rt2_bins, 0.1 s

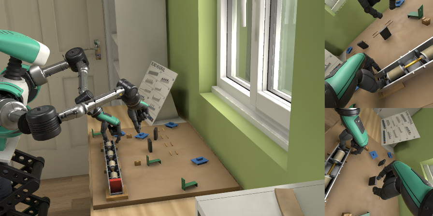R 604 -212 138, 16 -4 -99, 27 96 0, 11, tips 14 29 124, 16 66 125, 7 43 74, -10 41 65, -22 39 60. L 499 -90 47, -1 -1 -100, -100 0 1, 13, tips 15 -27 124, 15 -67 125, 6 -43 74, -10 -41 66, -21 -39 60. Base. Camera 435 -1712 686, 17 94 -30, 98 -19 -4

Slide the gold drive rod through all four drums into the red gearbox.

0 128 128 128 128 128 128 226 128 128 128 128 128 128 128 128 128 128 128 128 128 128 128 128 127 128 128 128 128 222 128 128 128 128 128 128 128 128 128 128 128 128 128 128 128 128 128 128
